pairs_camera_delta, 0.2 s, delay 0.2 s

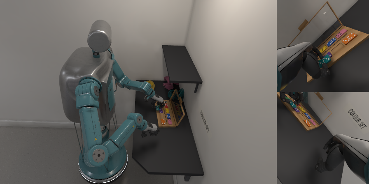R 74 282 1087, -3 79 61, 97 -12 20, 23, tips 16 21 106, 16 73 108, 6 44 74. L 152 128 1345, -2 79 62, -100 1 -6, 11, tips 17 -28 107, 18 -64 108, 7 -44 65. Base. Camera 961, 3 -79 -61

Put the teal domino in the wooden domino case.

R: position x=+0 y=+0 z=+0 grip=+1 thumb thumb_x=+0 thumb_y=+0 thumb_z=+0 index index_x=+0 index_y=+0 index_z=+0 middle middle_x=+0 middle_y=+0 middle_z=+0 | L: position x=+24 y=+38 z=-35 rotation rx=-0.3 ry=+0.1 rz=+0.0 grip=-11 thumb thumb_x=+0 thumb_y=-1 thumb_z=-1 index index_x=+1 index_y=+4 index_z=-2 middle middle_x=+0 middle_y=+0 middle_z=+0
